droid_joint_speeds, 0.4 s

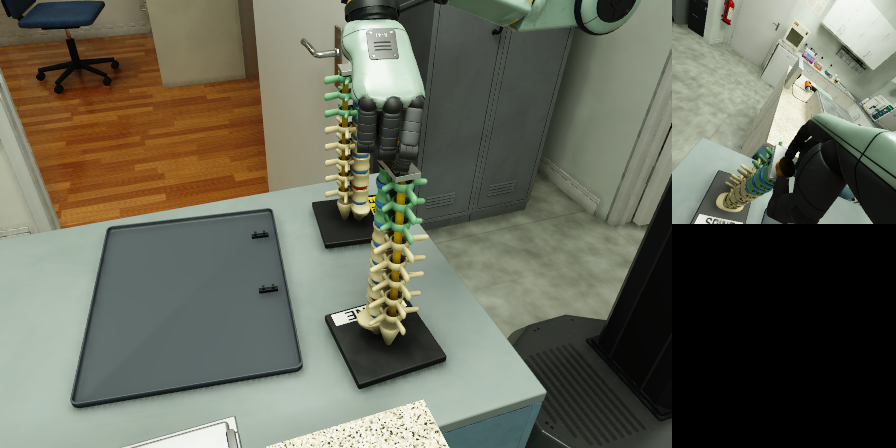R joints 5 41 68 38 -101 -73, 714 70 339, 0 0 -100, 21 98 0, 18, tips 22 31 129, 23 82 130, 8 52 89, -13 49 79. Torso joints 841. Base. Camera 974 610 686, -26 -75 -60, -95 32 0

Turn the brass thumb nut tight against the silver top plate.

[-0.05, 0.38, -0.73, -0.02, -0.28, -0.99, 0.85, 0.000, 0.000, 0.000, 0.000, 0.000, 0.000, 0.000, 0.000, 0.000, 0.000, 0.000, 0.000, 0.000, 0.000, 0.000, 0.000]
